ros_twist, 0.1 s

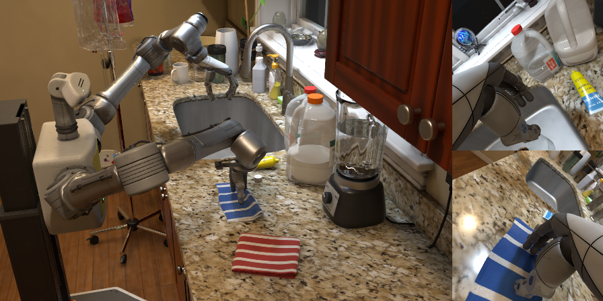R 539 -225 937, 0 2 -100, 8 100 2, 54, tips 13 16 134, 24 86 135, 6 86 135, -11 86 131. L 563 101 1133, 2 0 -100, -100 6 -2, 40, tips 14 -23 134, 25 -79 135, 6 -79 135, -11 -79 131. Camera 235 -1498 1730, 19 88 -44, 97 -22 -3

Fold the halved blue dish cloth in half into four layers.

right_twist: {linear: {x: -0.006, y: 0.000, z: -0.015}, angular: {x: 0.00, y: 0.00, z: 0.00}}
right_gripper: {position: 0.054}
right_thumb: {thumb_x: 0.000, thumb_y: 0.000, thumb_z: 0.000}
right_index: {index_x: 0.000, index_y: 0.000, index_z: 0.000}
right_middle: {middle_x: 0.000, middle_y: 0.000, middle_z: 0.000}
right_ring: {ring_x: 0.000, ring_y: 0.000, ring_z: 0.000}
left_twist: {linear: {x: 0.000, y: 0.000, z: 0.000}, angular: {x: 0.00, y: 0.00, z: 0.00}}
left_gripper: {position: 0.041}
left_thumb: {thumb_x: 0.000, thumb_y: 0.000, thumb_z: 0.000}
left_index: {index_x: 0.000, index_y: 0.000, index_z: 0.000}
left_middle: {middle_x: 0.000, middle_y: 0.000, middle_z: 0.000}
left_ring: {ring_x: 0.000, ring_y: 0.000, ring_z: 0.000}
